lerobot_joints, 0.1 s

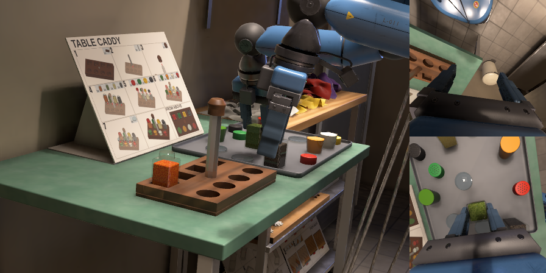R joints 3 1 89 -20 -93 -82, 423 -309 82, -7 -34 -94, -98 20 0, 41. L joints 6 -33 134 0 -91 0, 267 238 174, 17 3 -98, -12 99 0, 94. Torso joints 830. Base. Camera 46 1284 422, 30 -93 -23, -94 -32 8
{"right_j1.pos": 2.8, "right_j2.pos": 0.8, "right_j3.pos": 88.6, "right_j4.pos": -19.9, "right_j5.pos": -92.5, "right_j6.pos": -81.8, "right_grip.pos": 44, "left_j1.pos": 6.5, "left_j2.pos": -33.5, "left_j3.pos": 134.3, "left_j4.pos": -0.3, "left_j5.pos": -90.8, "left_j6.pos": 0.5, "left_grip.pos": 100, "t1.pos": 830.2, "forward.pos": 0.0, "left.pos": 0.0, "turn_left.pos": 0.0}

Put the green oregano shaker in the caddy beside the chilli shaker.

{"right_j1.pos": -1.6, "right_j2.pos": 2.9, "right_j3.pos": 90.2, "right_j4.pos": -19.3, "right_j5.pos": -97.2, "right_j6.pos": -79.4, "right_grip.pos": 39, "left_j1.pos": 6.6, "left_j2.pos": -33.4, "left_j3.pos": 134.2, "left_j4.pos": -0.3, "left_j5.pos": -90.9, "left_j6.pos": 0.4, "left_grip.pos": 100, "t1.pos": 830.2, "forward.pos": 0.0, "left.pos": 0.2, "turn_left.pos": 0.0}
